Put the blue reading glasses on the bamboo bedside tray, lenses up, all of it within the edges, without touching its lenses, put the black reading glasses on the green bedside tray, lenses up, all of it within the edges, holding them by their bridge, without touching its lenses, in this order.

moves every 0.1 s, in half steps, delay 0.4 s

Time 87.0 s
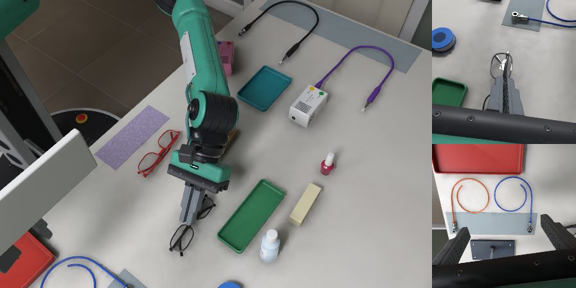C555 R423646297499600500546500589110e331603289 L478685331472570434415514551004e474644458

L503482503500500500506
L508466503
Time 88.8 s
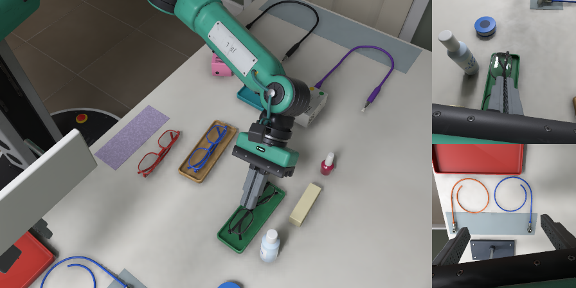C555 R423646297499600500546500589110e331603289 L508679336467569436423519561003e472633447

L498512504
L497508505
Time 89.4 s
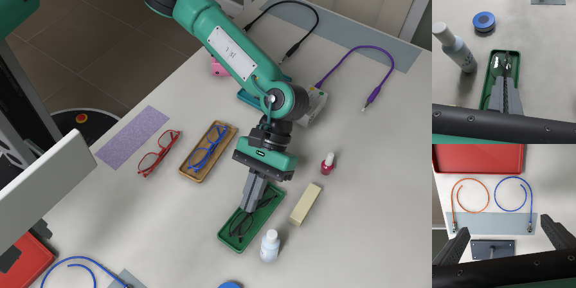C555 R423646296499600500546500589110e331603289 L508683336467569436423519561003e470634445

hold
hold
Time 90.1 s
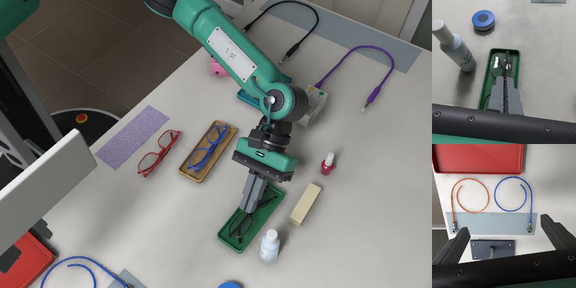C555 R423646297499600500546500589110e331603289 L508684336467569436423519561003e470634445

L497496503499500498511
hold
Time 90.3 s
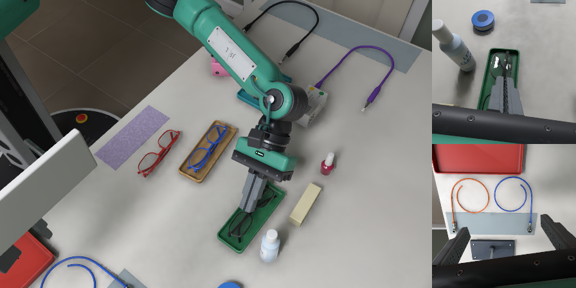C555 R423646297499600500546500589110e331603289 L508684336467569436423519561003e471634446

L498498504500500500500
hold
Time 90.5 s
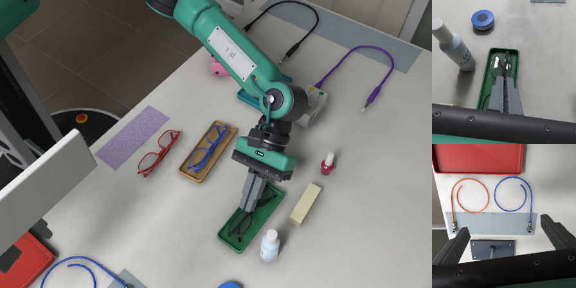C555 R423646297499600500546500589110e331603289 L508684336467569436423519561003e471634446

L497494503
L495482507
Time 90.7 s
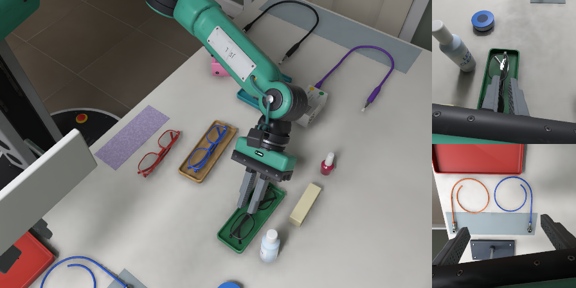C555 R423646297499600500546500589110e331603289 L507684336467569436423519561014e471635446

L496468511
L496450522
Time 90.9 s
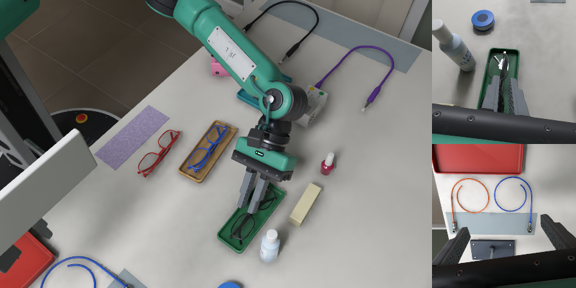C555 R423646297499600500546500589110e331603289 L508684336467569436423519561014e471635446

L493436532500500500540
L491428545500500500540
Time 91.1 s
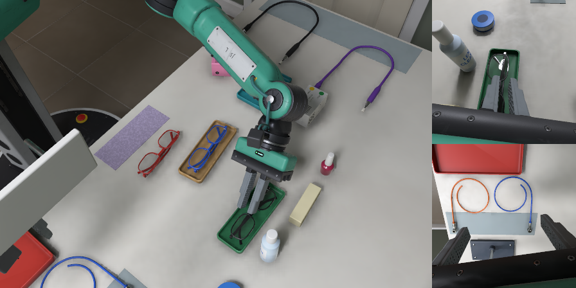C555 R423646296499600500546500589110e331603289 L507683336467569436423519561014e471634446

L491428553500500500540
L492436558498500501530
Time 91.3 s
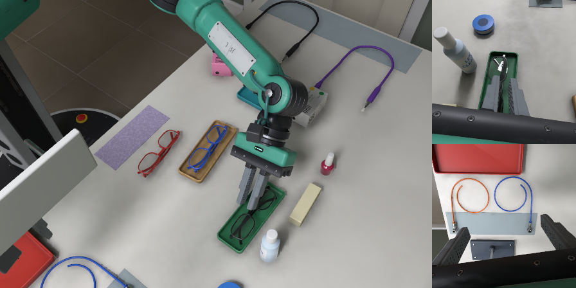C555 R423646296499600500546500589110e331603289 L507679337467569436423519561014e472634448

L491448553
L493460543
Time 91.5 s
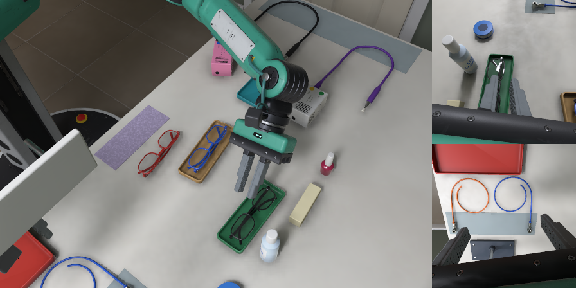C555 R423646297499600500546500589110e331603289 L506672341467570436423519560029e476633455

L492472531
L496486517
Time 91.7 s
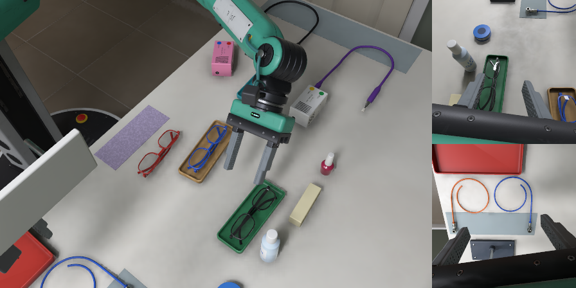C555 R423646297499600500546500589110e331603289 L506665346468570436423519560068e480632463

L498494507
L498498504500502500500
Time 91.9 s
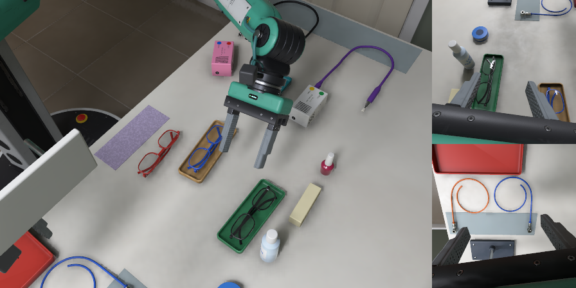C555 R423646297499600500546500589110e331603289 L505660352468569436422519560070e483632470

hold
hold
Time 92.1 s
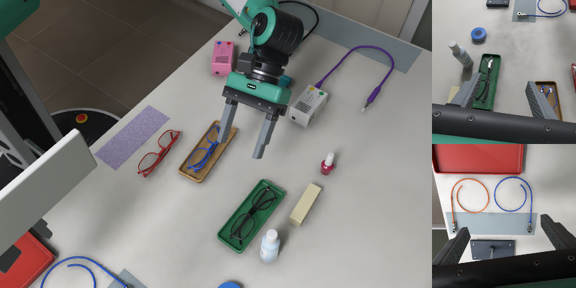C555 R423646297499600500546500589110e331603289 L504658354467569436422519560070e484631474

L498498501
hold
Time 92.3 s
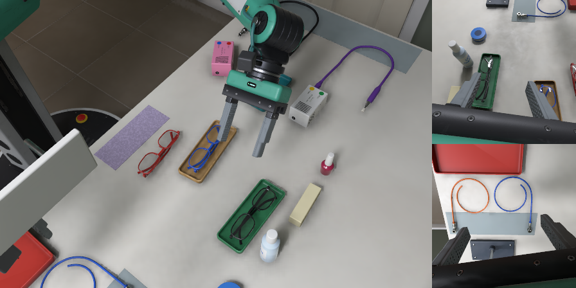C555 R423646297499600500546500589110e331603289 L504657354467569436423519560070e485631474

hold
hold
hold
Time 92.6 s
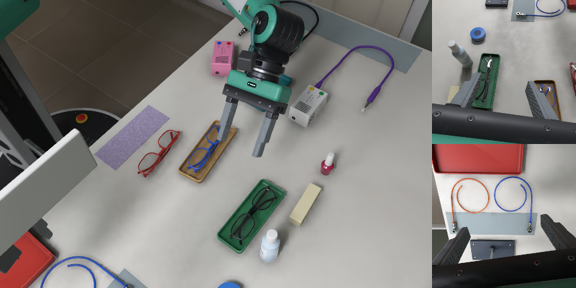C555 R423646297499600500546500589110e331603289 L504658355467569436423519561070e485631474

hold
hold
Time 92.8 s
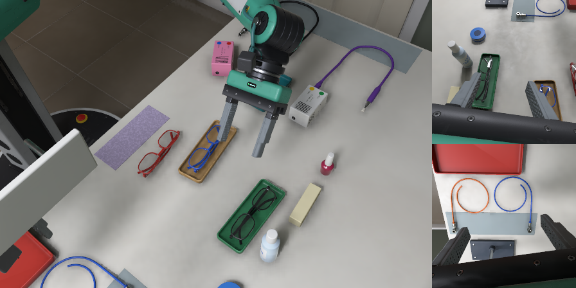C555 R423646297499600500546500589110e331603289 L504658354467569436423519561070e485631474

hold
hold
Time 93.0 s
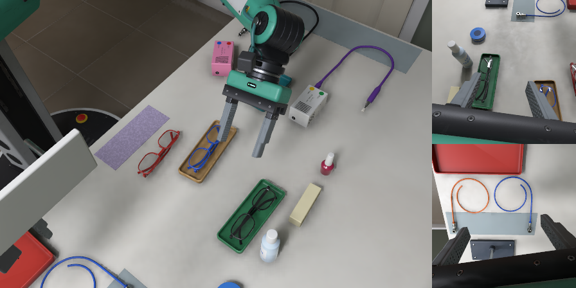C555 R423646297499600500546500589110e331603289 L504658354467569436423519561070e485631474

hold
hold
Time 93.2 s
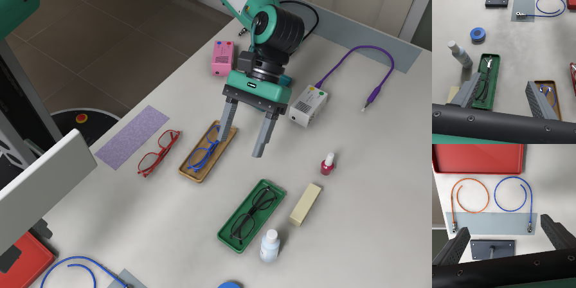C555 R423646297499600500546500589110e331603289 L504658354467569436423519561070e485631474

hold
hold
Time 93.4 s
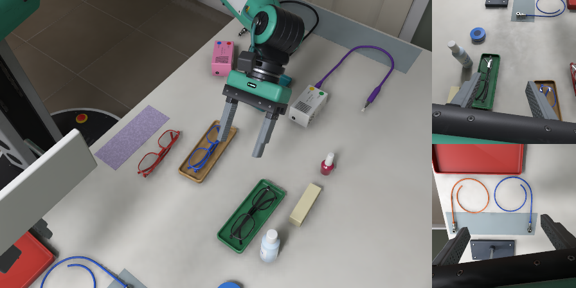C555 R423646297499600500546500589110e331603289 L504658354467569436423519561070e485631474

done
